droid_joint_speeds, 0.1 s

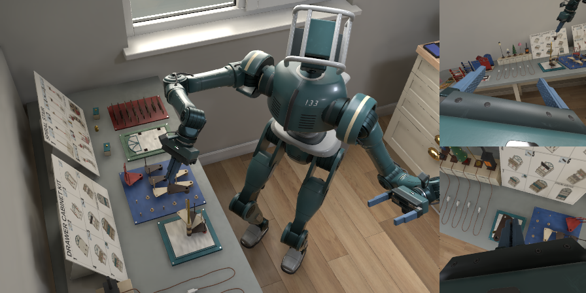R joints 93 34 -72 88 -115 92 54, 606 -176 292, 52 -4 -85, -8 -100 0, 3. L joints -17 29 69 123 112 -79 115, 319 435 287, 86 -51 -7, -49 -77 -41, 110. Torso joints 371. Base. Camera 1294 454 1411, -58 -38 -73, -58 82 4

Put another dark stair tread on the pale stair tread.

[0.02, -0.15, -0.02, -0.20, -0.03, -0.04, -0.03, 0.96, 0.00, 0.00, 0.00, 0.00, 0.00, 0.00, 0.00, 0.00, 0.000, 0.000, 0.000, 0.00]
